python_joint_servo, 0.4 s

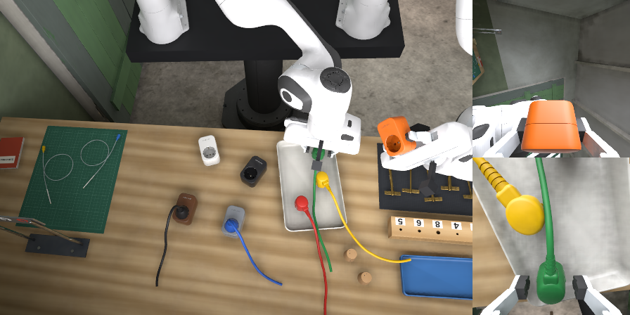R joints 49 51 -4 75 -7 49 63, 606 174 54, 17 -3 -98, -21 -98 0, 52. L joints -16 41 -2 98 100 124 -42, 684 324 273, 0 -87 50, 0 50 87, 49. Camera 1069 50 1083, -39 -10 -92, -4 100 -9
right.servo_j([0.849, 0.889, -0.068, 1.309, -0.126, 0.854, 1.094])
right.gripper.move(0.052)
left.servo_j([-0.277, 0.720, -0.028, 1.708, 1.746, 2.162, -0.725])
left.gripper.move(0.049)

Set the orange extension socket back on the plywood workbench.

right.servo_j([0.848, 0.845, -0.064, 1.332, -0.122, 0.868, 1.090])
right.gripper.move(0.070)
left.servo_j([-0.277, 0.719, -0.028, 1.709, 1.746, 2.162, -0.725])
left.gripper.move(0.039)
